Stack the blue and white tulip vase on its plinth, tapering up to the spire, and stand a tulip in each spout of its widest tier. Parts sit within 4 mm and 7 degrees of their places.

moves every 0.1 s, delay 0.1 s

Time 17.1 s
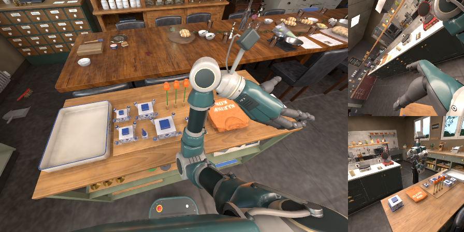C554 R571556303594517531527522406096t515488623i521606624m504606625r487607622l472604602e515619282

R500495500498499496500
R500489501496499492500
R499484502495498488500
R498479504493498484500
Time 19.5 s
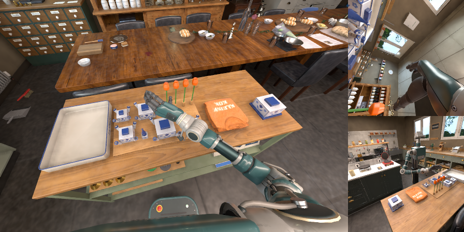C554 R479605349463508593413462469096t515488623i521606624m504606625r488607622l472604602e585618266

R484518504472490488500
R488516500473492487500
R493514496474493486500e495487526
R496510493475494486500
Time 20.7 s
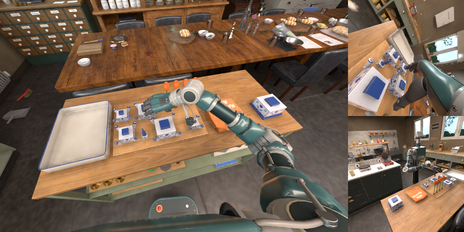C554 R480618340477590538404487475096t515488623i521606624m504606625r488607622l472604602e580602291

R508497492493499492500
R506496493494499493500
R504497495495500495500
R502498497497500497500
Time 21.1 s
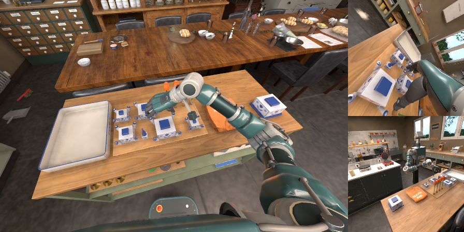C554 R484617337488595528403495475096t515488623i521606624m504606625r488607622l472604602e579598295

hold
R499500498
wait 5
R499499498
hold
hold
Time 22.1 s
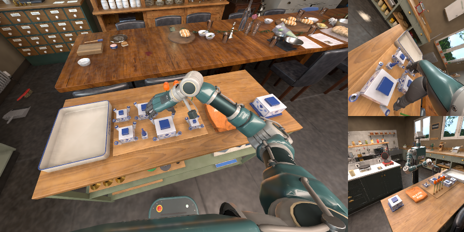C554 R484617337489596527403496475096t515488623i521606624m504606625r488607622l472604602e579597296

hold
Rt500498500i500503499m500501500
Rt500492496i500510495m500506497r500503499l500501499
Rt500484491i500516490m500510493r500508495l499506496
Rt503481487i500518487m500518487r500518488l498513490
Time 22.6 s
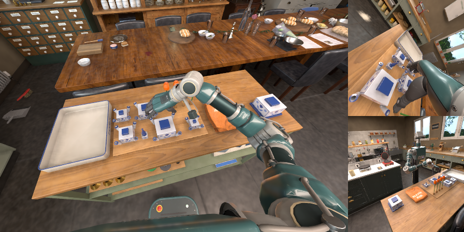C554 R484617337489596527403496475096t515482620i521611622m504610624r487609621l472604602e579597296

Rt500484488i500515487m500518487r500519486l498516486
Rt500491492m500512491l498514486
Rt497497496i500504496m500506495r500507494l499509490
Rm500502498
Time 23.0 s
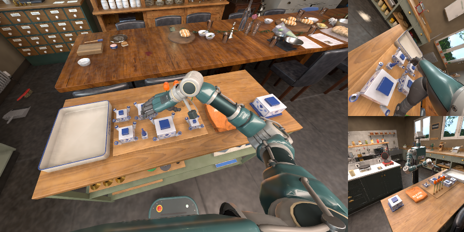C554 R484617337489596527403496475096t516464607i521629608m504629609r487629607l470620589e579597296

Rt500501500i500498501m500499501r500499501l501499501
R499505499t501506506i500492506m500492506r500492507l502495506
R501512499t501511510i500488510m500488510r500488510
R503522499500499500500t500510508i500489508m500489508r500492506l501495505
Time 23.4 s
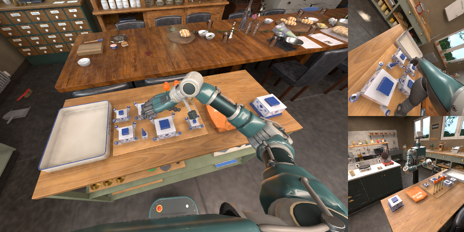C554 R484619337489596527403496475096t515470612i521622613m504623614r487623612l472618592e580598295

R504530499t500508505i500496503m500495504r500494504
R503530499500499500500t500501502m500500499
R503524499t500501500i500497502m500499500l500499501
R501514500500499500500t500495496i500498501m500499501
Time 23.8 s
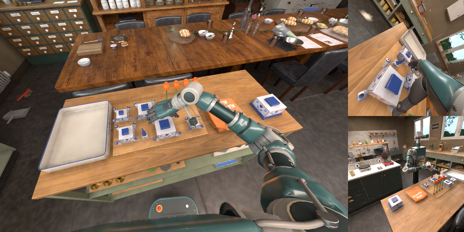C554 R486630337488596527404495474096t515476617i521617617m504618617r487617616l472614595e581602291

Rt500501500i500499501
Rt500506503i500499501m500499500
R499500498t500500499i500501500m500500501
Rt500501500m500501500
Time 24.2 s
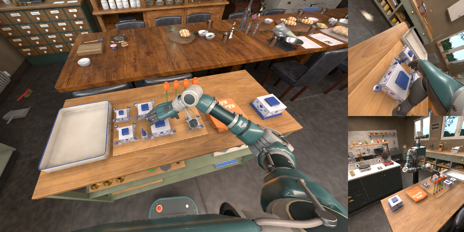C554 R486632337488596527404495473096t515478618i521615618m504617619r487617616l472614595e581602290

R495499501t501499500m500500501
R488499504501501500500t502500501m500499500
R484499505t500500501
R483500505t499500500i500499500
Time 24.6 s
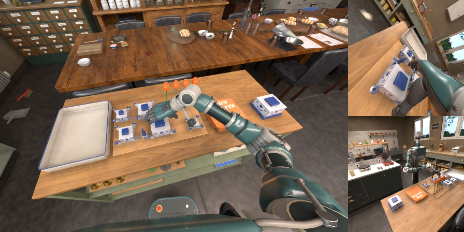C554 R482632338488595527404495474096t516477617i521617618m504616619r487617616l472614595e578603292

R488499504
hold
hold
hold
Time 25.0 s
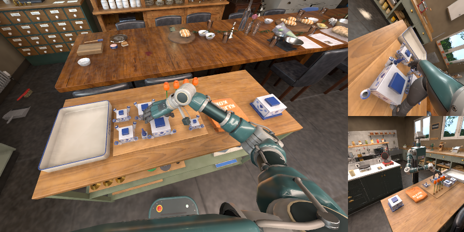C554 R480632340488595527404496474096t515477617i521615618m504616619r487617616l472614595e575603294

hold
R498507499
R498516499
R498523499501501500500
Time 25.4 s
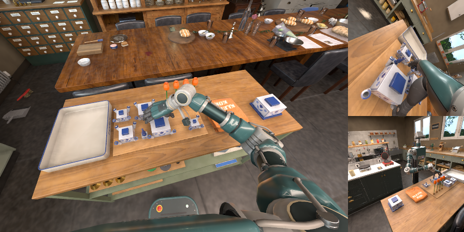C554 R479634340488595527404495474096t515477617i521615618m504616619r487617616l472614595e575603293

R499525500t500503502i500499501m500498502r500497502l500497502
R499524500t500505503i500497502m500496503r500495503l500495504
R499520499i500497502m500495503r500495503l500495503
R499512499i500496503m500494503r500495503l500495503
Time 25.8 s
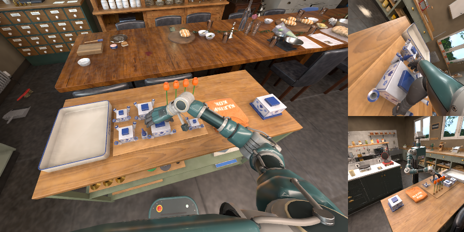C554 R479644340488595528403496474096t515481620i521613620m504613622r488612618l472609599e574608290

Rt500506503i500496503m500495503r500495503l500495503
Ri500495503m500495503r500495502l500496503
Rt500505502i500498500m500495501r500495501
Rt500501500i500498500m500494500r500495501
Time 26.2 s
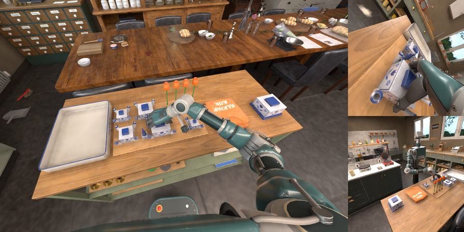C554 R479645340488595528403495474096t515485622i521611622m504607625r488607621l472604602e574608290

Ri500499500m500495500r500494500l500499501
Rt500505502i500498501m500499501r500497500l500498502
Rt500518504i500492503m500496501r500497501
Rt501531505i500486504m500492501
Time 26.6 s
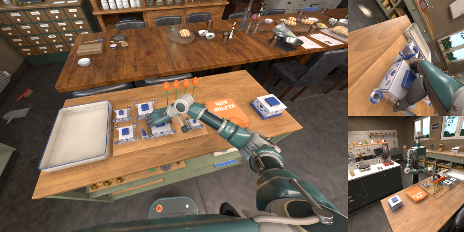C554 R479645340488595528403496474096t515487623i521609622m504604625r488604621l472602604e574608290

Rt501534504i500484504m500490501r500494501
Rt501530503m500489501r500493501
Rt501528503m500488501r500492502
Rt500528503
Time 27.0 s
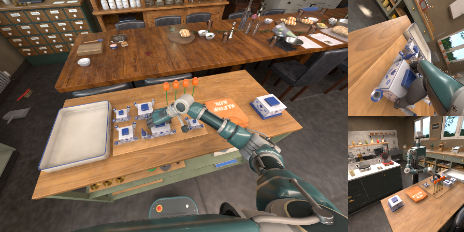C554 R479645340488595528403495474096t516491623i521607622m504604626r487604622l472601604e574608290

hold
R499495499
R499487499
R503475498501502499500t499529503r501494501
R512465497501504500500
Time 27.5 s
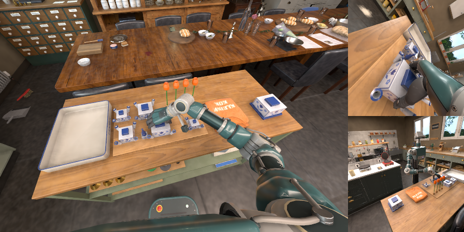C554 R479643340488595528403496475096t516491624i521607622m504604626r487604622l472601604e575606290

R526462495500507500500
R539466493500511500500t497528503i500485504
R546472493500514500500
R549475493500515500500
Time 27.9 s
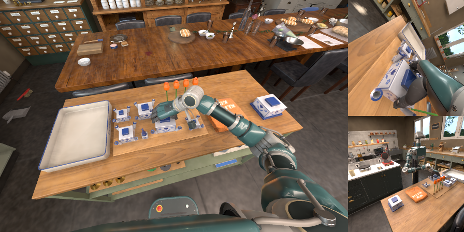C554 R492629338492595530401496487096t516491624i521607622m504604626r488604622l472601604e588601285

R549476496500514500500
R550479499500514500500
R551483502500515500500
R552486505500515499500
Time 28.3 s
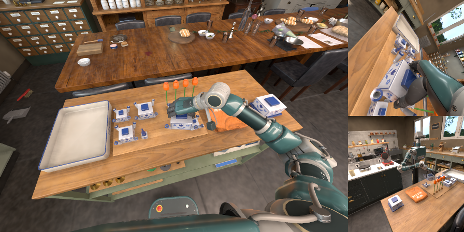C554 R510621337497595531400495505096t516491624i521607622m504604626r488604622l472601604e600594278

R552488508500514499500
R552491510500514500500
R552493513500514500500
R552494514500514500500
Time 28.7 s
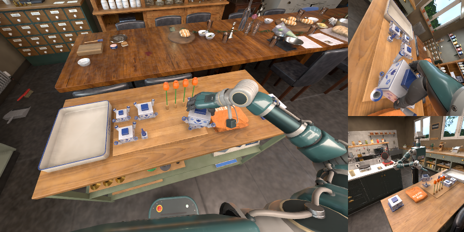C554 R535617342504595530404495528096t516491624i521607622m504604626r488604622l472601604e614581264

R552495516500514500500
R552497516500514499500
R551497517500514499500t496528503r500493501
R551498517500514500500
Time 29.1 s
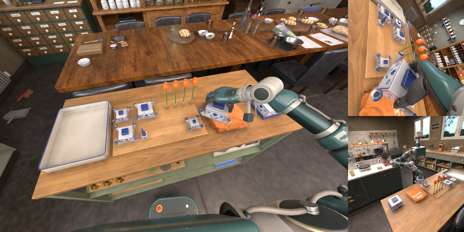C554 R558616349511595528412496547096t516491624i521607622m504604626r488604622l472601604e619573257

R551497517501514500500
R551497517501514499500
R551497517500514499500
R551497517500514500500
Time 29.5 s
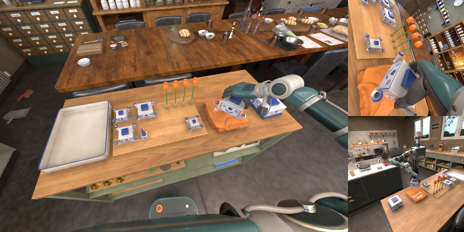C554 R579616357516595526423496563096t514491623i521607622m504604626r488604622l472601604e620568254

R551497517501514500500t499527503r500492502
R551497517501514499500
R551497517500514499500
R551497517500514500500
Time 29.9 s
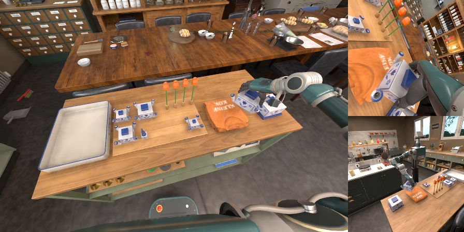C554 R601617364521595522437496577096t514491623i521607622m504604626r487604622l472601604e620570256

R551497516501514500500
R551497516501514499500
R551496517500514499500
R551497517500514500500
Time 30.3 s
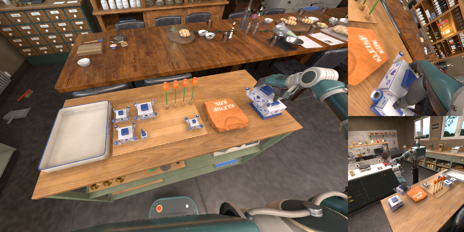C554 R624617372524595517454496589096t514491623i521607622m504604626r487604622l472601604e616574263

R549499516500513500500
R545503515501512499500
R533508511501509499500
R516513505
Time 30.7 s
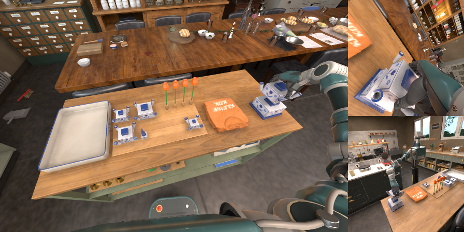C554 R642618378526596513469496595096t514491623i521607623m504604626r487604622l472601604e611576272

R503512500
hold
R497498498500501499500
R497497498500501499500
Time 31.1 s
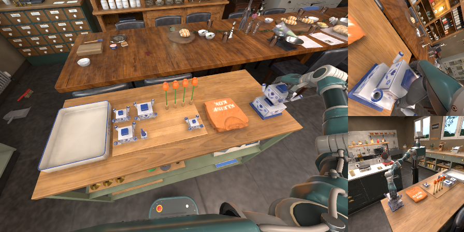C554 R647623380527595512472496596096t514491623i521607623m504604626r487604622l472601604e609577276

hold
hold
R496501495501499500500
R494505492501498500500
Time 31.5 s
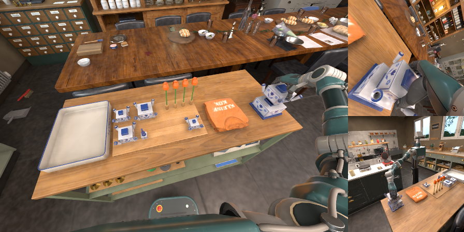C554 R647623380528595512473496596096t514491623i521607623m504604626r487604622l472601604e609578275

R493508491501498500500
R494508492
R495509495501499500500
R498510497t500520503i500489503m500492500r500495501
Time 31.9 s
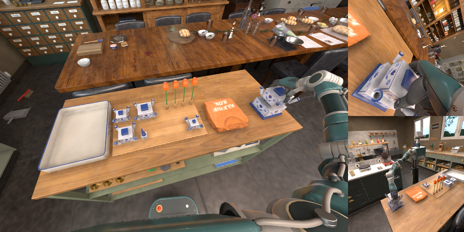C554 R645628377527595513471495596096t514491623i521607623m504604626r487604622l472601604e611580271

R498508498t500507501i500496501m500497500r500498500
R498504498t500499500i500501500m500501500r500501500
Ri500501499m500501500r500501500l500502499
Rt500498500i500501499m500502500r500502500l500503498
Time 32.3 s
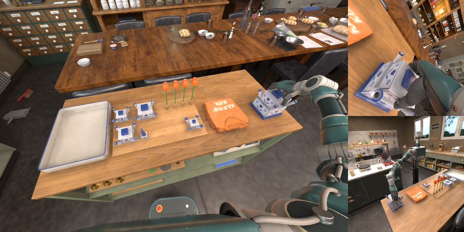C554 R645631377527595514470494595096t515490623i521609622m504605625r487605622l472601604e610581271

Rt500499500i500502499m500502499r500502499l500503498
Rt500496499i500506497m500506497r500505497l500506496
Rt500492495i500508495m500506496r500506497l500507495
Rt501491495i500505497m500504498l500505497
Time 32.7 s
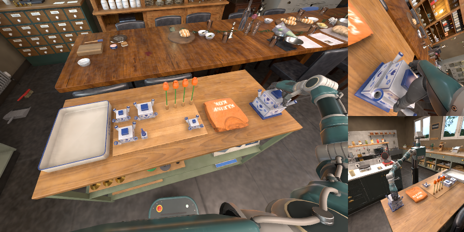C554 R645631377527595514470494595096t514485622i521612620m504608624r487608620l472606601e610581272

Rt501494496i500501499l500501499
Rt500499499i500498502
R498499498t500503501i500497503
Rt501504502i500496503l500501500
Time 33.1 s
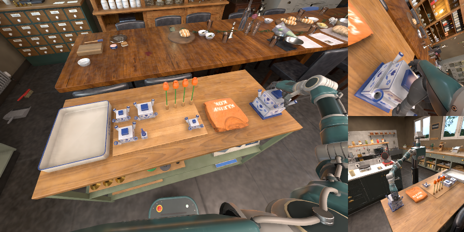C554 R645631377527595514470494595096t515477618i521616618m504612622r487613618l472609598e610581272

Rt500503501
hold
R499494498
R499485498
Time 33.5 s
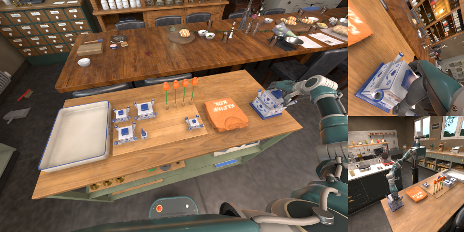C554 R645631377527595514470494595096t515481619i521612621m504612622r487613618l472610598e610581272

R499474498
R498466498e505485500
R490465495500498500500t500502501i500499500r500497501l500497502
R477471489500495500500t500506502i500496501m500498500
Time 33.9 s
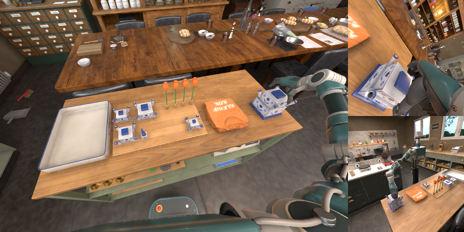C554 R645622377527595514470494595096t515481619i521612621m504612622r487613618l472610598e612577271

R463483483500492499500t500501501i500498501m500497501r500498501
R453494478500490499500t500503501m500499500
R448500477500489500500t500511503i500496502m500497501
R445503478500488500500t500500501i500500501m500499501
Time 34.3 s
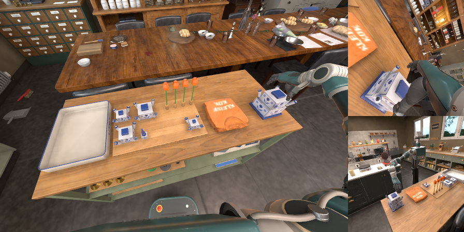C554 R632614372527595517461495592096t515484621i521610622m504610623r487610620l472607600e618572261

R445504481500487500500t500501500i500499500
R444504483500487500500t500509502i500495502m500497501
R444504486500487500500t500497499i500501500m500501500
R443504488500487500500i500502499m500501500
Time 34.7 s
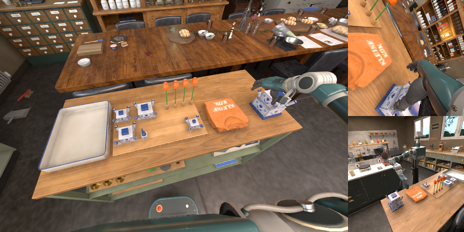C554 R609616364524595522445495584096t515491623i521607623m504608624r487610620l472607600e621566253

R444504490500487500500
R443504491500487500500
R443504493500487500500
R443504494500487499500
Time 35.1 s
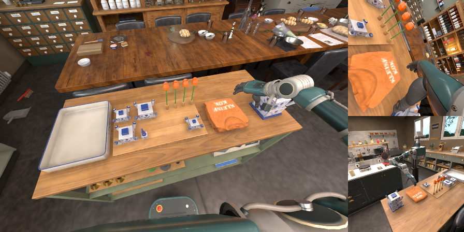C554 R583618359520594527429495570096t515485622i521608622m504609624r487610620l472607600e620571255

R443504495500487499500
R443503495500487499500
R443503496500487500500
R443504496500487500500
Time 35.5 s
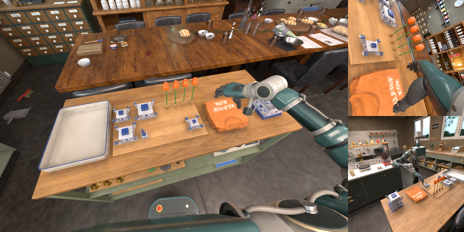C554 R563619358516594530419496558096t515484621i521609622m504609624r487610620l472607600e616579261

R443504496500487500500
R443504495500487499500
R443504496500486499500
R443504496500486499500
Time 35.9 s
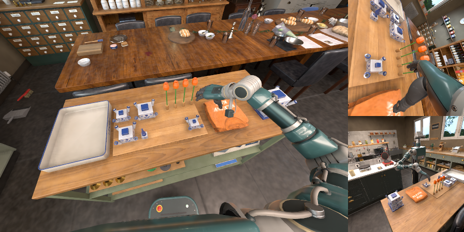C554 R537621356511594532408497540096t515484621i521609622m504609624r487610620l472607600e605591274

R443503497500487500500
R443503497500487500500
R444503498501487500500
R444504499501487499500
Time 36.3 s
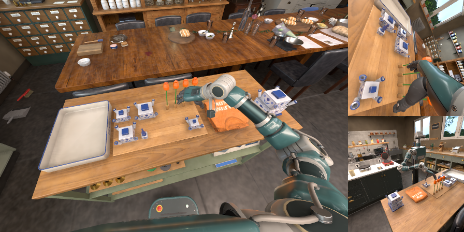C554 R513623355505594534402498521096t515484621i521609622m504609624r487610620l472607600e592597285

R444504501500487499500
R443504504500487499500
R444503507500487500500
R444503509501487500500
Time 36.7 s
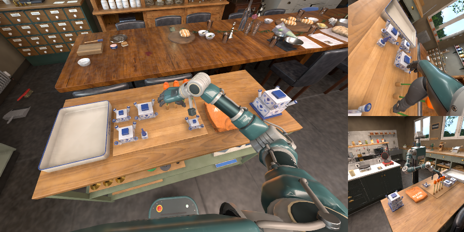C554 R490625357500594535400499502096t515484621i521609622m504609624r487610620l472607600e575600296

R445503512501487500500
R446503515500487500500
R449504516500488500500
R452508515501489500500
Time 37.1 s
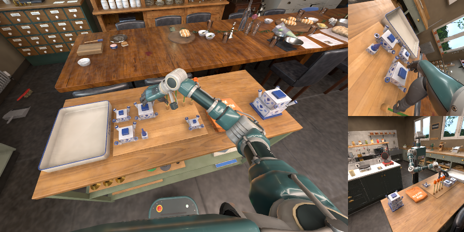C554 R470626362495594534401499486096t515484621i521609622m504609624r487610620l472607600e560598304

R464513511501491500500
R481517506
R495515501
R500508499
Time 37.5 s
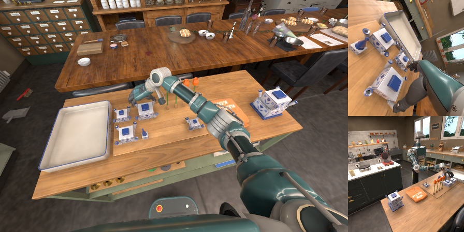C554 R456632367491594533404500474096t515484621i521609622m504609624r487610620l472607600e545597307

hold
hold
hold
R500507499
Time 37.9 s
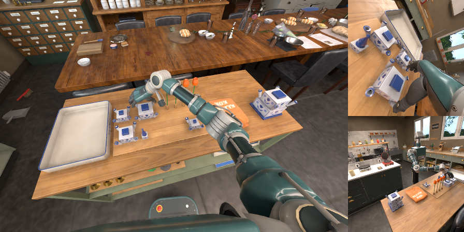C554 R455633367491594534403500474096t515484621i521609622m504609624r487610620l472607600e544597307

R500516499
R500524499
R499525499t500504502i500500501m500497502r500498501l500497502
R500524499t500506502i500497502m500495501r500496502l500496503
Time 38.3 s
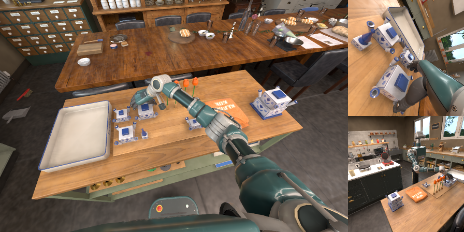C554 R456641367490594534403500474096t515485622i521609622m504609624r487610620l472607601e543600305

R500520500i500495502m500495501r500496502
R500511500t500504501i500494502m500495500r500496501l500497502
Rt500501500m500494500r500494500l500497502
Ri500503499m500494500l500497502
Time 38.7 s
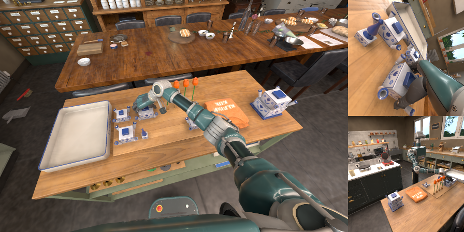C554 R456647367490594534403499474096t515491624i521604625m504601625r487603622l472602604e542602304

Rt500502501m500494500r500495500l500496502
Rt500508501m500494500r500495500l500496502
Rm500499501r500495500
Rt500503500r500495500l500498501
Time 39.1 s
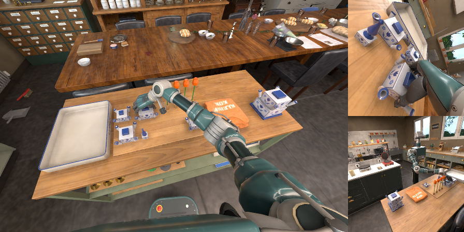C554 R456647367490594534403500474092t515496625i521607623m504597625r487597621l472598606e542602304

R501500499t500508502i500494502m500495500r500498500l500499500
Rt500520502i500488503m500490499
Rt501532501i500484504m500490500r500498501l500501500
Ri500487503m500489500r500495501
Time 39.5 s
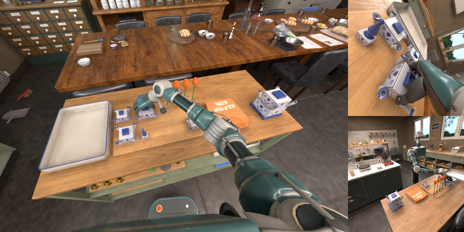C554 R456647367491594534403500474084t515500625i521602625m504597625r487597621l472597606e543602304

Rt501531498i500486503m500486499r501493501l500498501
hold
hold
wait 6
R499495498
